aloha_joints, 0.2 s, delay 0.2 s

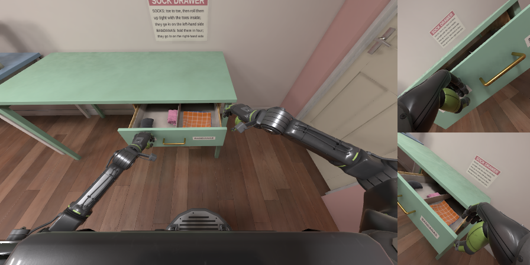R joints 49 54 -59 121 36 -52 48, 500 -138 255, 25 21 -94, 89 34 31, 56, tips 15 11 124, 21 83 125, 3 82 125, -13 83 122, -27 86 109. L joints 1 37 -21 105 4 -36 36, 502 259 86, 40 -3 -92, -91 8 -40, 6, tips 15 -36 124, 21 -57 125, 4 -58 125, -13 -58 121, -27 -60 109. Torso joints 373. Base. Head 0 52. Camera 95 0 696, 62 0 -79, 0 -100 0
[0.011, 0.650, -0.361, 1.837, 0.063, -0.628, 0.633, 0.07, 0.015, -0.036, 0.124, 0.021, -0.057, 0.125, 0.004, -0.058, 0.125, -0.013, -0.058, 0.121, -0.027, -0.060, 0.109, 0.858, 0.949, -1.025, 2.111, 0.620, -0.912, 0.842, 0.59, 0.015, 0.011, 0.124, 0.021, 0.083, 0.125, 0.003, 0.082, 0.125, -0.013, 0.083, 0.122, -0.027, 0.086, 0.109, 0.373, 0.000, 0.000, 0.000, 0.000, 0.907]

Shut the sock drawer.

[0.143, 0.622, -0.411, 1.710, 0.112, -0.605, 0.593, 0.08, 0.015, -0.037, 0.124, 0.021, -0.057, 0.125, 0.003, -0.060, 0.125, -0.013, -0.058, 0.121, -0.027, -0.060, 0.109, 0.859, 0.949, -1.026, 2.110, 0.621, -0.911, 0.841, 0.59, 0.015, 0.011, 0.124, 0.021, 0.083, 0.125, 0.004, 0.082, 0.125, -0.013, 0.083, 0.122, -0.027, 0.086, 0.109, 0.373, 0.000, 0.000, 0.000, 0.000, 0.907]
